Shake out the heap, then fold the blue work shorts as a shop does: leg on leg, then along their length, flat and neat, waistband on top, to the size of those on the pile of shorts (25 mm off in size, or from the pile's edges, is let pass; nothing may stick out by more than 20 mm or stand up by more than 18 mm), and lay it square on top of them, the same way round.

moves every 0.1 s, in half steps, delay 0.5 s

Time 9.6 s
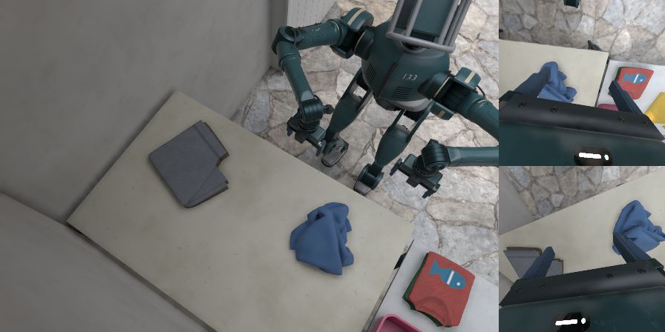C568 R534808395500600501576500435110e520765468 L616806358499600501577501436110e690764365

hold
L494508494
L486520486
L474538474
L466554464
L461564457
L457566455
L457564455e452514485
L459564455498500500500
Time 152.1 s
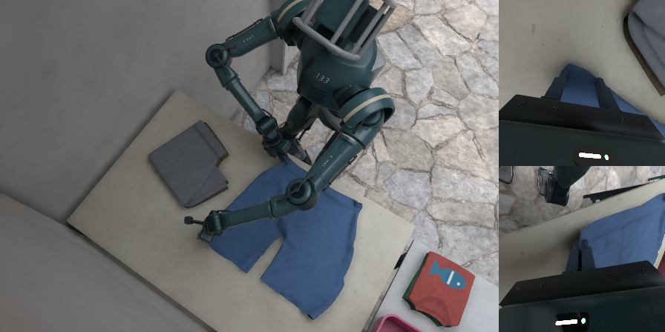C568 R522869404538588470573452451003e460794477 L443870336470594513540500592053e528793345

L500514500
L500500500
hold
hold
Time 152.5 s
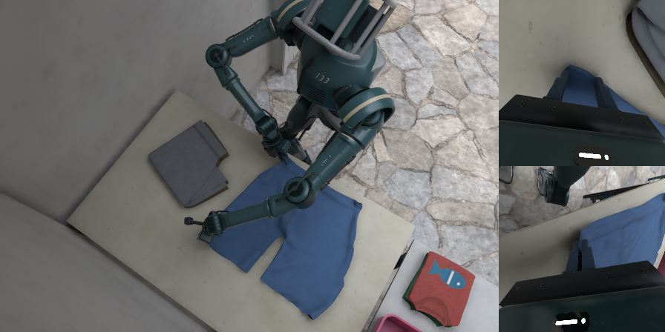C568 R522869404538588470573452451003e460794477 L443873336471595513540500592049e527794347

hold
hold
hold
hold
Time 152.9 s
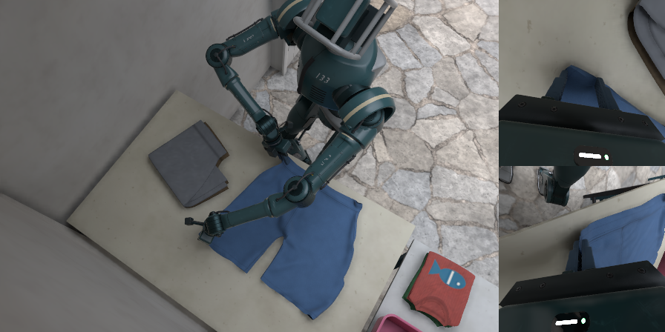C568 R522869404538588470573452451003e460794477 L443873336471595513540500592052e527794347

hold
L500504500
L500506500
hold
L500506500
L500508500
L500508500500500500492
hold
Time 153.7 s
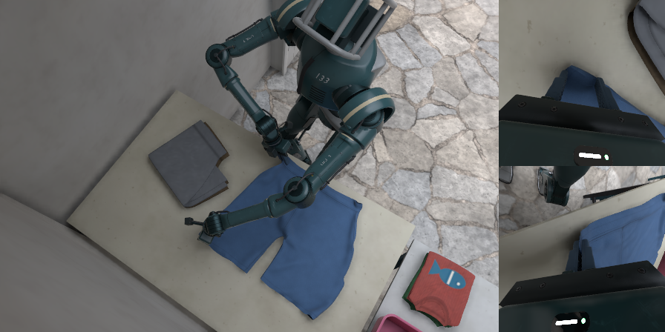C568 R522869404538588470573452451003e460794477 L443873336471595513540500592052e527795347

hold
L502508500
L502508500500500500492
hold
hold
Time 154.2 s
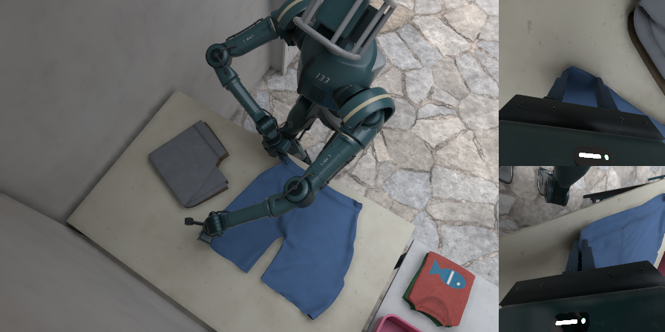C568 R523869404537588470573452451003e460794477 L443873336470595513540500592044e527795347

hold
L502508500498500498492
hold
L500508500500500500500
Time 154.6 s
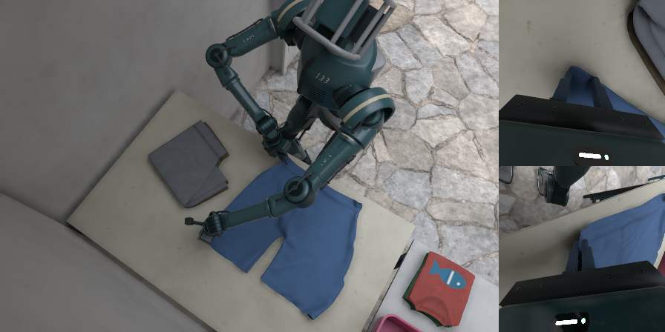C568 R523869404537588470573452451003e460794477 L443873336470594513540500592037e527795347

hold
L500508500500500500492
hold
hold
hold
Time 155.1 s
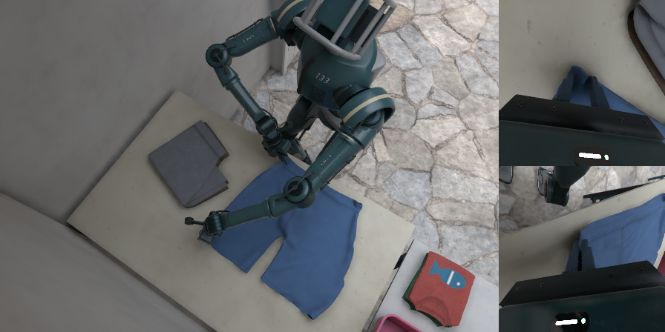C568 R522869404537588470573452451003e460794477 L443873336470595513540500592029e527795347

L500508500500500500492
hold
hold
hold
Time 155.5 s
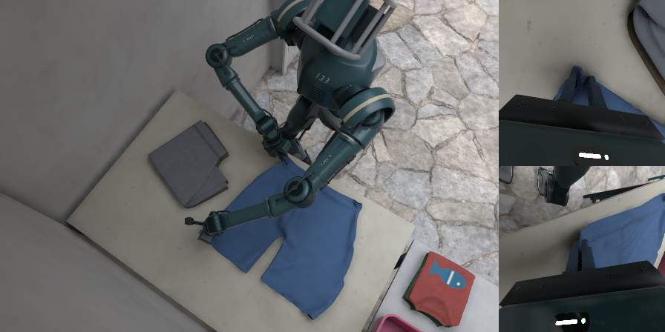C568 R522869404537588470573452451003e460794477 L443873336470595513540500592022e527795347

L502508498500500500493
hold
hold
hold
L500508498498500498495
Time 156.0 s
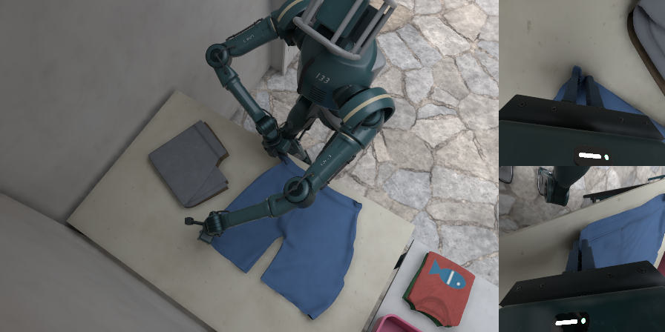C568 R522869404537588470573452451003e460794477 L443873336470595513540500592015e527795347

L500508498498500498495
L500510500
L500508500
hold
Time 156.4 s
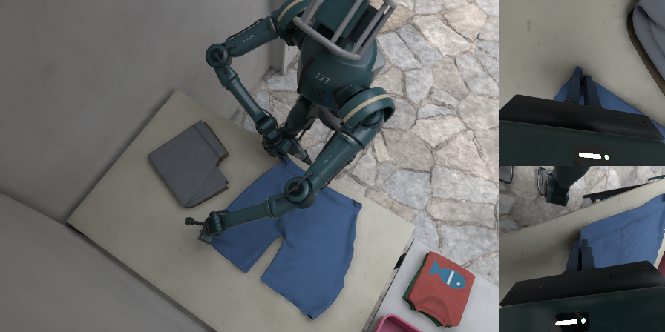C568 R522869404537588470573452451003e460794477 L443873336470594513540500592009e527795347

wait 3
L502502500
L504494498
L506482496
L506472496
L508468496500500502490
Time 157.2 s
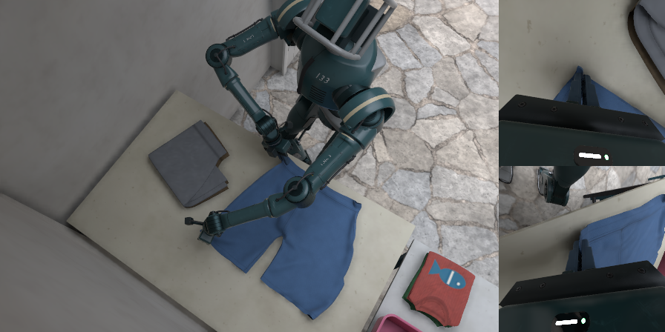C568 R522869404537588470573452451003e460794477 L443873336471595513540500592005e527795347

L508468496
L508468496
L508470498
L506476498
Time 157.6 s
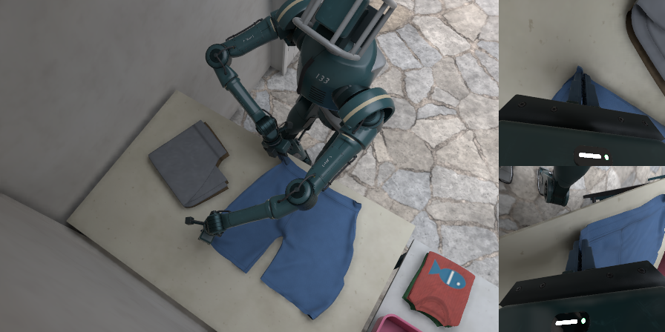C568 R522869404538588470573452451003e460794477 L445869336471595512540500592004e529792344

L504482498
L502490500
L502496500
hold
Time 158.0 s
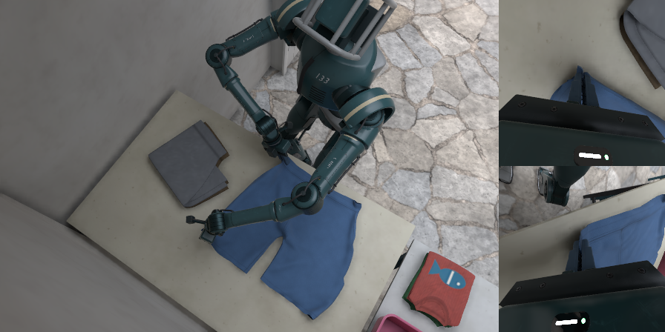C568 R522869404538588470573452451003e460794477 L446863335470595512540500592004e533788339

hold
hold
hold
hold
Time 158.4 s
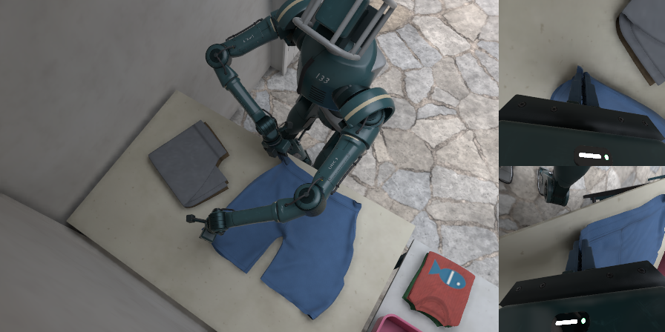C568 R522869404538588470573452451003e460794477 L447861335470595513540500592004e534786338

R502494498 L504488498498502502500
R504488498 L508474494496502506500
R508480496 L514458490494502510500
R510476496 L518450486492502512500
R512474494 L522446484492504512500
R512474494 L524446484492504514500
R512476494 L528450484492502514500
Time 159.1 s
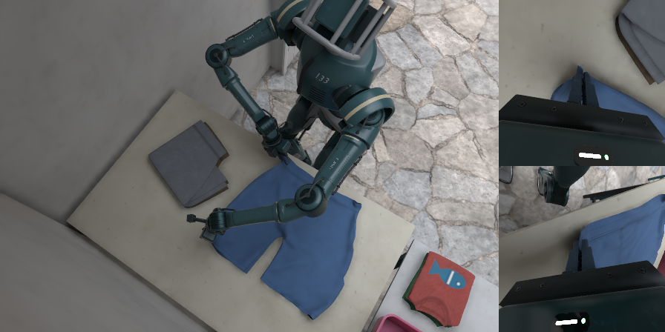C568 R523868403538588470573452451003e460794477 L448858334469594511541502591004e536784336

R512476494 L528454482490502514500
R512476492 L528454480490504514500
R512478492502498500500 L528456480490504514500
R514478492502498502500 L532458478490504516500
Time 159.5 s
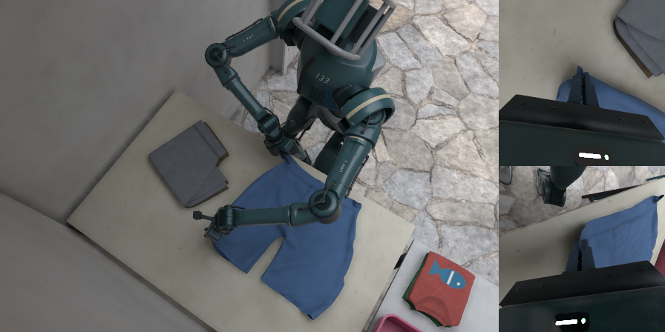C568 R525863402537588470573452451003e460791475 L452848331460592506542512590004e547778329

R514480492502500504500 L534460478488504518500
R514480492502500504500 L534462476488504518500
R514480492 L536462476488506518500
R516480490502500502500 L540464475488506518500
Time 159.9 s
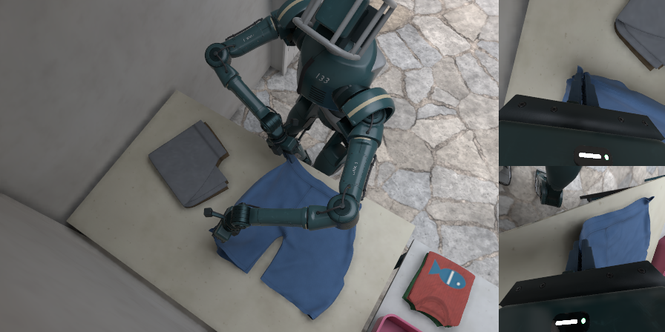C568 R528857401537588470573452451003e461789473 L459837327450587500542524588004e558774325

R516482490502500502500 L542464473488506518500
R516482490504500504500 L542468473488504518500
R516482490 L542472473488504518500
R514486492502500502500 L536478476492504516500
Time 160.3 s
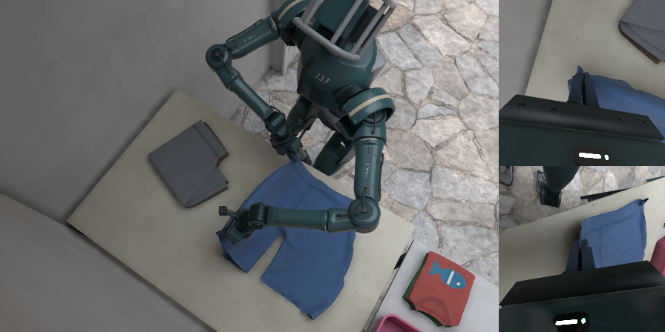C568 R530853399535589471574454451003e462786469 L466830323441580495541535584004e572772322

R510490494 L526484482494504510500
R504496498500500502500 L514492490496502506500
L504496498
hold
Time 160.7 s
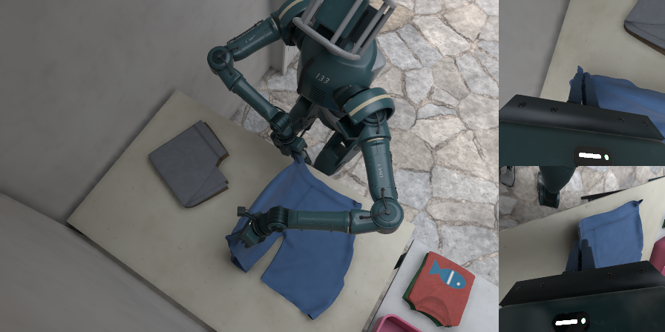C568 R534849397533590473575457450003e464784464 L476822316429570490537549579004e588772322

hold
hold
hold
R500500500
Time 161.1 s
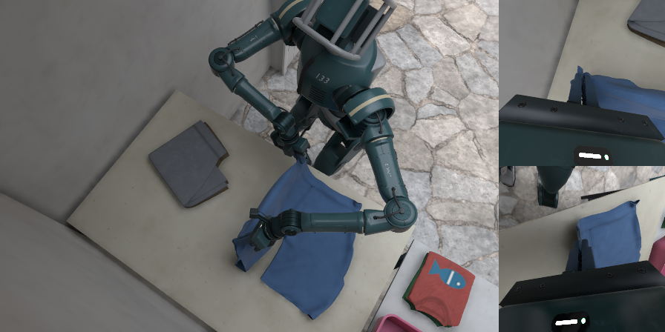C568 R535848396533591473575458450003e465783462 L479821315426567489536552577004e594773322

hold
hold
R500502500
hold
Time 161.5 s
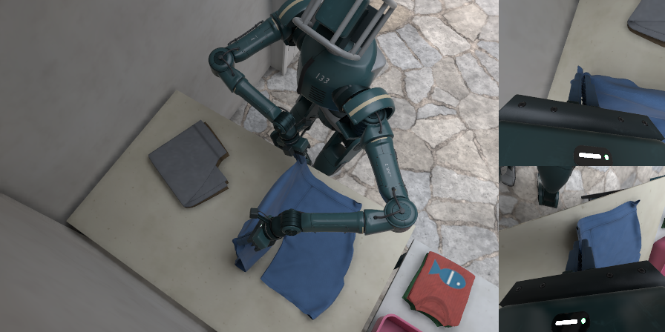C568 R535848396533591473576458450003e465783462 L479821315426567489536552577004e593773322

R500500500
hold
L498500500
R498500502 L498500502 B500501500
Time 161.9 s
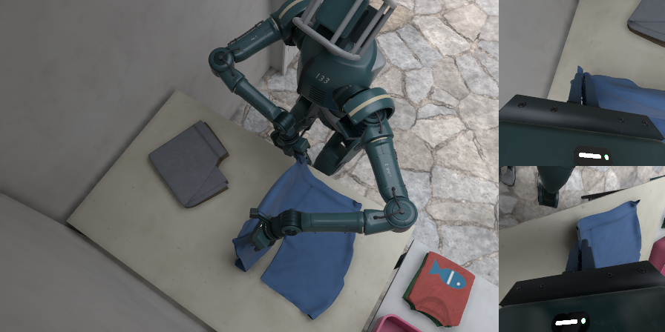C568 R535849396533591473575458450003e465783462 L479821315426567489536552577004e593773322

R496500504 L496500504 B499502501
R494500506 L494500504 B499502502
R494500506 L490500506 B498503502
R490500508 L488500508 B498504502
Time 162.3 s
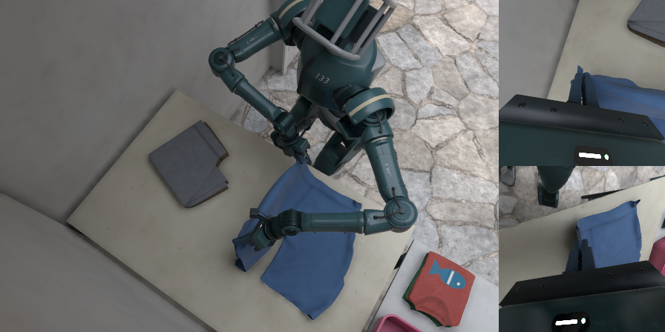C568 R535849396533591473575458450003e465783462 L479821315426567489536552577004e593773322

R488500508502502500500e496498508 L486500512500502500500e484492498 B498505503
R488500510e492492512 L484500512 B498506504
R486500512500502500500e490492516 L482498514 B497507504
R484500514e490500520 L480500516498502500500 B497507504
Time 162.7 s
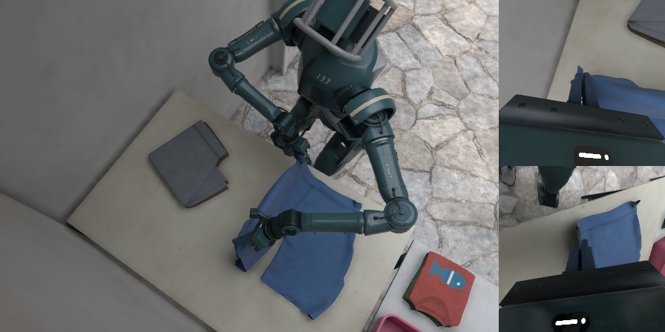C568 R535849396533591473576458450003e465783462 L479821315427567489536552577004e593773322

R484500514500502500500e490498520 L478498520 B496508504
R482500516e490496520 L476500520500502500500 B496509505
R480500516500502500500 L474500520 B496509506
R480500518 L472500522500502500500 B496510506
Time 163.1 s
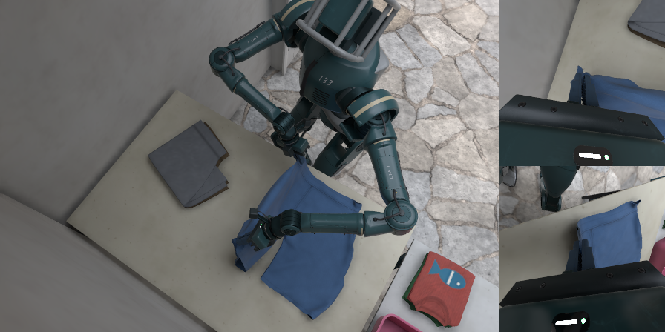C568 R535849396533591473576458450003e465782462 L478821315427567489536552577004e593772320

R476500520500502500500 L468498526 B495511506
R474500522 L468498526500504500500 B494512507
R476500522502502500500 L468500524 B494512507
R474500522502504500500 L466500528500504502500 B494512508
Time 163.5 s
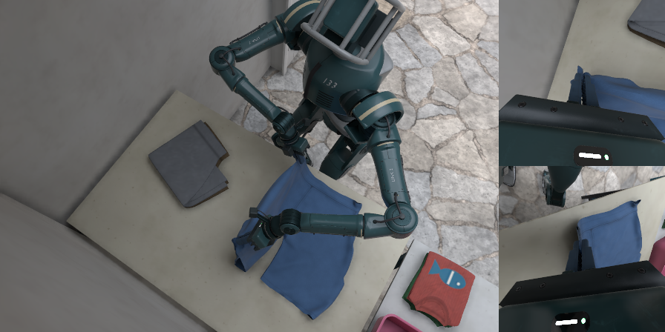C568 R535849396533591473576458450003e465781463 L478821315427567489536552577004e593772317

R472500524 L464500530 B494513508
R470500524500502500500 L462500530498502500500 B494514508
R470500526500504500500 L462498532498504500500e458494503 B494514508
R470500526 L460498531e456492505 B494514508
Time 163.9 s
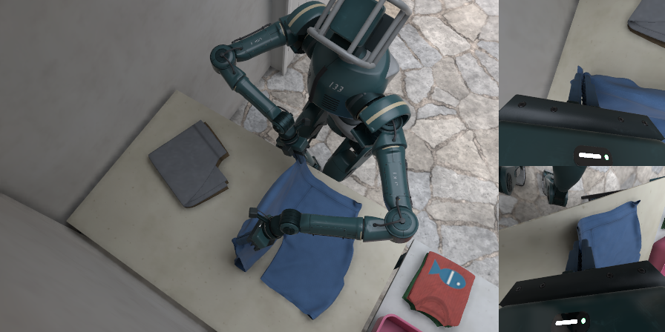C568 R535849396533591473576458450003e467781464 L479821315427567489536552577004e593772314

R468500526500502502500 L460500531500504500500 B493514509
R468500528500504500500 L458500533 B493515509
R468498526500504500500 L458498533500504502500 B493516509
R466500528500504500500 L456500535 B493516509
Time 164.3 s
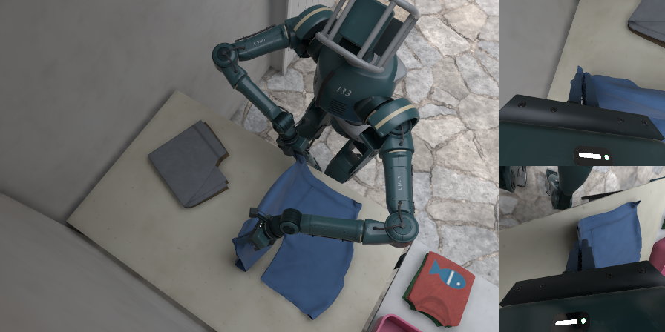C568 R535849397533591474575458450003e468780466 L478821315427567489536552577004e592771311

R466500528 L454500535500504500500 B493516510
R466500530502504500500 L456498535500504500500 B493516510
R466500532 L454498537500504500500 B492517510
R466500530500504500500 L456500535e454498515 B492516509
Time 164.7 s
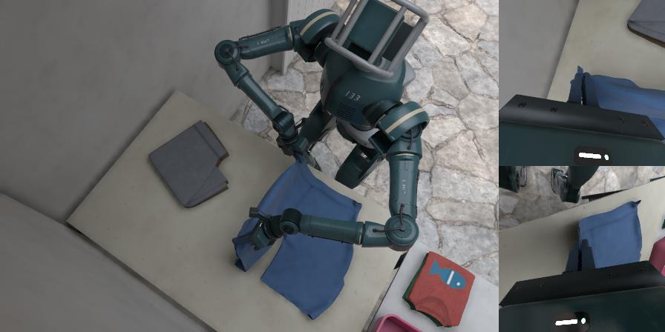C568 R534849397533591473575458450003e471779468 L478821316427567489536552577004e592771309

R466500528 L456500535498504502500e452496517 B493516509
R464500530500504500500 L454498537498504502500 B493516510
R464502530 L454500535500504500500 B492517510
R466500528502504502500 L456500533500504500500 B492517510
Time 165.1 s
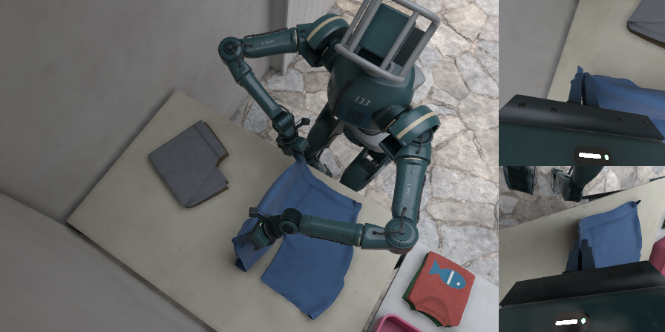C568 R534849397533591474576458450003e475778470 L478821315427567489536552577004e592772307

R466500530 L456498537500504500500 B493517510
R466500528500504500500e503490544 L454500537500504500500 B493516510
R464500528500504500500 L456500535500504500500 B493515509
R466500528500504500500 L456500535498504502500 B493515509
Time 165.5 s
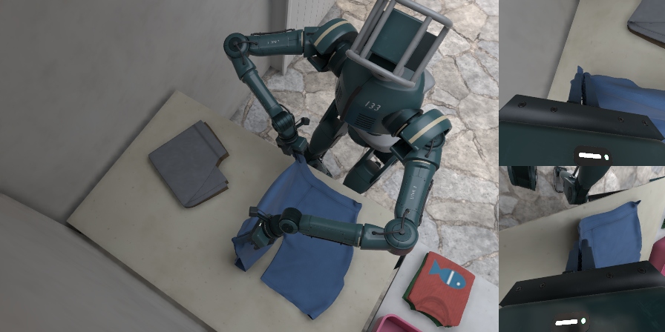C568 R534849397533591473576458450003e480777474 L479821315427567489536552577004e591772307

R468500528 L458496533498504502500 B493516509
R468500528500504500500 L458500531 B493516509
R468500526 L460500531500502500500 B493515509
R470500526 L462500532500504500500 B493514508
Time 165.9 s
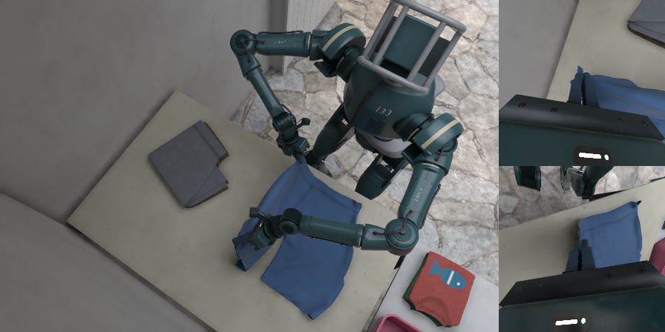C568 R534849397533591473576458450003e485775476 L478821316427567489536552577004e592773307

R470500524502504500500 L462498530e464496528 B494513508
R472500522 L464500528 B494513508
R472500522 L464498528500502500500 B494513508
R474500522500502500500 L466500528500504500500 B494512507
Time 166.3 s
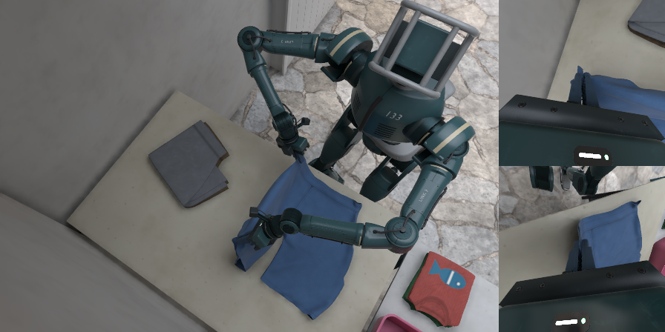C568 R535849397533591473576458450003e492775479 L479821315427567488536552577004e592774309

R476500522 L468498526 B495511507
R476500520500504500500e508490526 L470500524498502500500 B495511506
R478500518e508492522 L472500522498502500500 B496511506
R480500516 L474500520500502502500 B496510506
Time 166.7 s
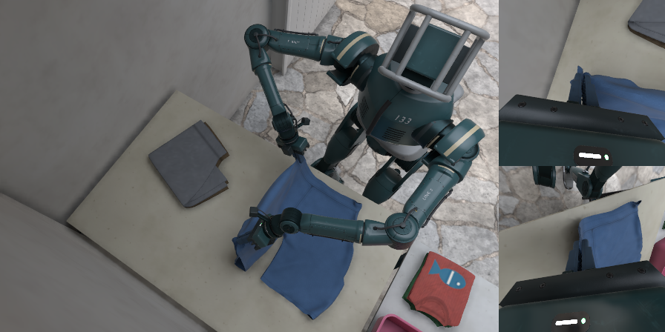C568 R534849397533591474576458450003e498775480 L479821316427567488536552578004e593774312

R482500516500502500500 L474500520500502502500 B496509506
R480500514 L476498518500502500500 B496508505
R484500514 L480498518500502500500 B497507504
R486500512 L482500514 B497507504
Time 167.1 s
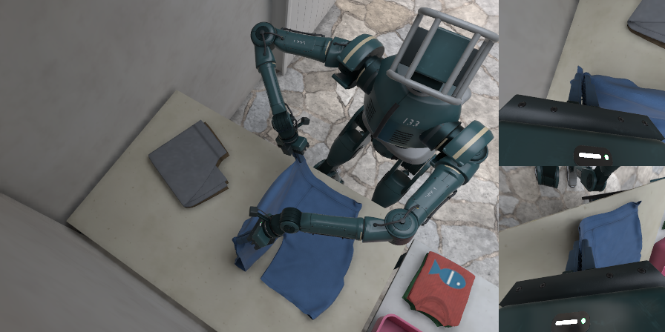C568 R534849397533591473576458450003e503774482 L479821316427567488536552577004e593775315

R488500510500502502500 L484502512 B497506503
R488500510 L486500510498502500500 B497505503
R492500508 L488498510 B498504502
R492500506 L490498508 B499504502
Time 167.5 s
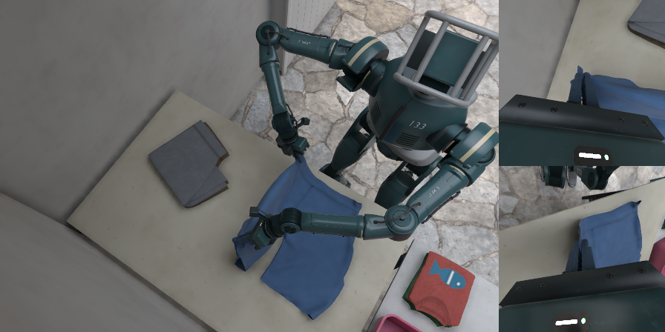C568 R534849397533590473576458451003e507774482 L479821316427567489536552578004e594776318

R494500504 L492500504
L496500502 B499502501
R498500502 L496500504
hold
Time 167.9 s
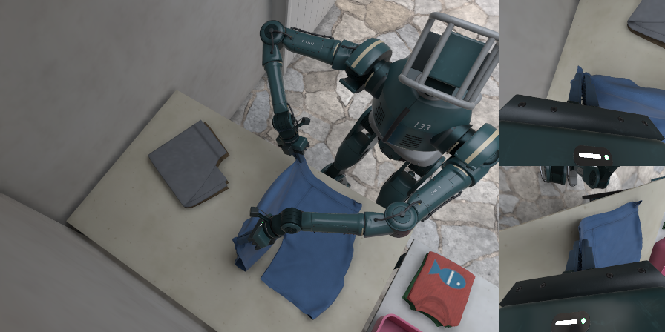C568 R534849398532591473576458451003e510774483 L479821316427567488536553577004e594777321

hold
hold
hold
hold
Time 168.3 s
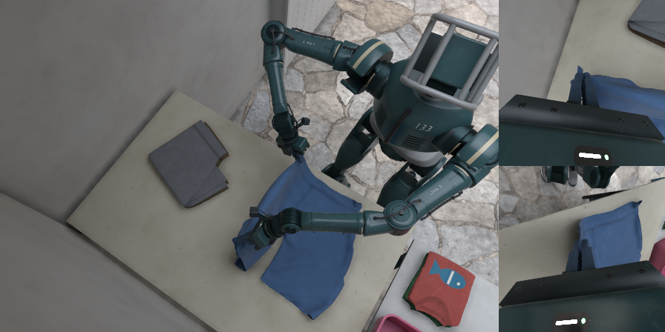C568 R534849397533591473576458451003e511774483 L479821316427567488536553577004e594777322

hold
hold
hold
hold
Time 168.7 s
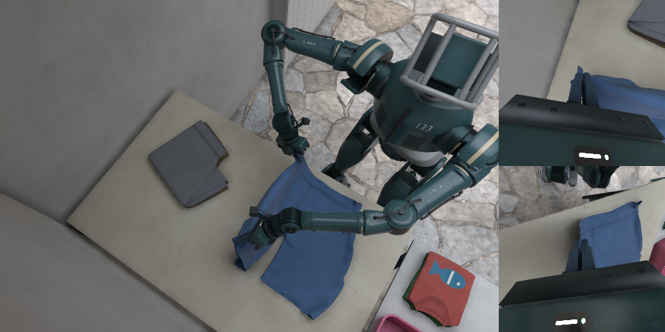C568 R534849397533591473576458451003e511774483 L479821316427567488536553577004e594777322

hold
hold
hold
hold
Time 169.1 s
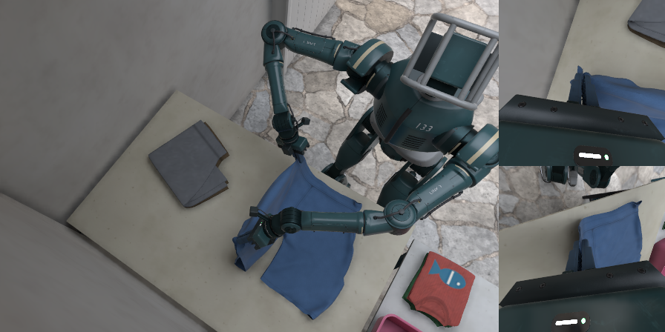C568 R534849397533591473576458451003e511774483 L479821316427567488536553577004e594777322

R510492492502500504500 L508496494
R520484484504500506500 L518490486502500500500
R534474474508500510500 L530486474
R542470469510500512500 L538486468504502498500
R544470467510500514500 L542488467506502498500
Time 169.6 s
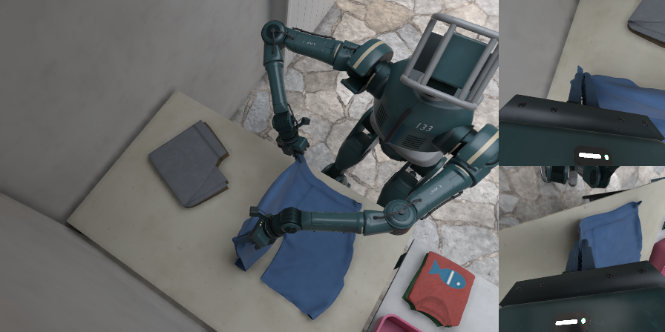C568 R535849397532591474576458450003e511774483 L479821316427567488536553577004e594777322

R544474467510500514500 L542488467
R544478467510502514500 L544490465504502500500
R542484469510502514500e489474412 L544494465504502498500
R540488471510500514500e495472408 L544498465506500498500
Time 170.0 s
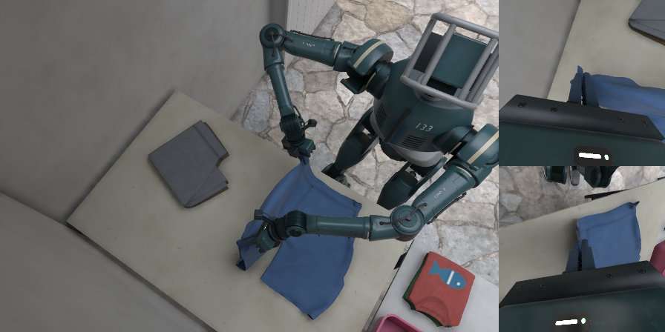C568 R542843392525594479579467448003e508772475 L485818311427568490536551578004e599775315

R540494473510500514500 L544498467506500498500
R538500472510500512500 L546502465506502498500
R536504472508500512500 L548506465506502498500
R536506472508500512500 L550508463508500498500
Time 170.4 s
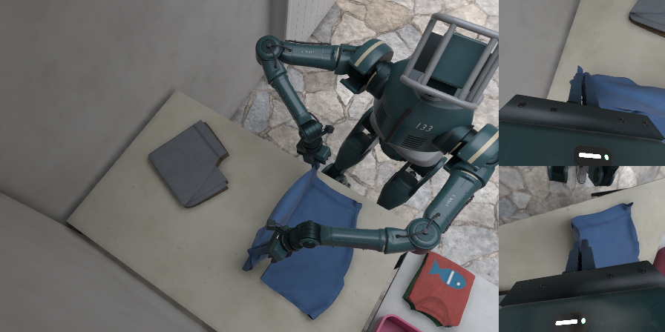C568 R550839386516597484581478446003e505768457 L494817304427568493537548579004e609774306

R536510472508500512500 L550512463508500498500
R536512474508500510500 L550514463508500496500
R534514474506500510500 L552518465506500496500
R534516476508500512500 L552518465506500496500
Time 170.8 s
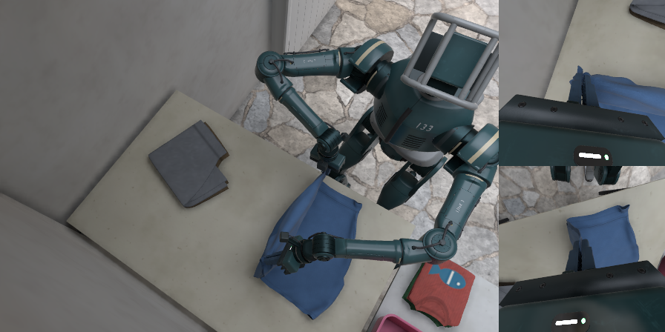C568 R558839380506599491583490445003e506764438 L503817297428569496538544581004e618774299

R532518478508500512500 L550520467508502498500
R530516478508500510500 L546520467508502498500
R528516480506500510500 L546524469506500498500
R528518480506500510500 L544528469506500496500
